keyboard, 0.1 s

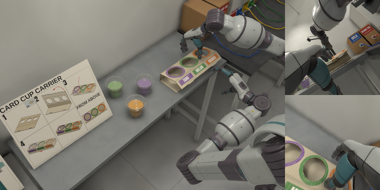R 269 1048 1200, 10 99 -11, -68 15 71, 81, tips 21 7 153, 30 108 154, 5 108 155. L 413 1120 1058, -57 57 60, 37 82 -43, 119, tips 21 14 152, 30 -130 153, 6 -130 154. Base. Camera 1982, 0 76 65, 100 0 0

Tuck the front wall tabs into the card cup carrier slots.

R> d1 f2 s1 k1 l1 x21 thumb 1 11 -1 index 0 -8 0 middle 0 -5 0 L> a5 f2 w5 x1
